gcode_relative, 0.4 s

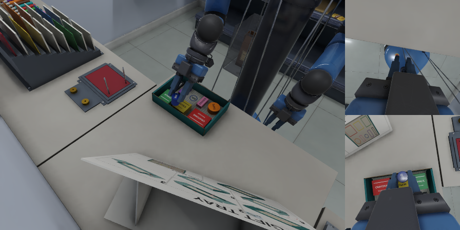R 436 -124 887, 57 -5 -82, -3 -100 4, 29. L 235 173 761, 16 -14 -98, -7 -99 13, 19. Base. Camera 818 134 1384, -50 -35 -79, -62 79 4

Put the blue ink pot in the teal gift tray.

T1 G91 G1 X-82.4 Y12.0 Z0.1 A-0.4 B0.2 C-0.1 S26.2
